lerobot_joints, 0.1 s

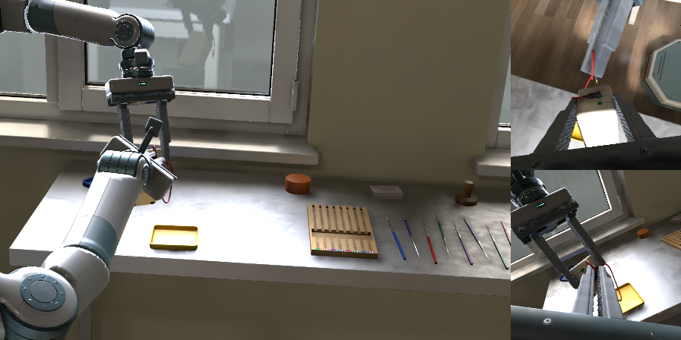R joints 67 -6 -73 86 -114 30 -149, 550 409 222, 8 96 -25, 83 -21 -51, 6. L joints -30 103 30 105 119 -67 -49, 532 462 201, 20 -40 -90, -91 -42 -2, 60. Torso joints 652. Camera 746 -1119 786, 0 94 -35, 100 2 6
{"right_j1.pos": 67.2, "right_j2.pos": -5.6, "right_j3.pos": -73.3, "right_j4.pos": 85.8, "right_j5.pos": -113.9, "right_j6.pos": 30.3, "right_j7.pos": -149.4, "right_grip.pos": 5, "left_j1.pos": -30.4, "left_j2.pos": 103.0, "left_j3.pos": 30.5, "left_j4.pos": 105.0, "left_j5.pos": 119.2, "left_j6.pos": -67.4, "left_j7.pos": -48.6, "left_grip.pos": 47, "t1.pos": 652.1}

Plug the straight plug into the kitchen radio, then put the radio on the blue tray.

{"right_j1.pos": 65.9, "right_j2.pos": -6.6, "right_j3.pos": -73.4, "right_j4.pos": 85.2, "right_j5.pos": -116.2, "right_j6.pos": 29.7, "right_j7.pos": -148.4, "right_grip.pos": 0, "left_j1.pos": -30.3, "left_j2.pos": 103.1, "left_j3.pos": 30.5, "left_j4.pos": 105.1, "left_j5.pos": 119.2, "left_j6.pos": -67.6, "left_j7.pos": -48.5, "left_grip.pos": 39, "t1.pos": 652.2}
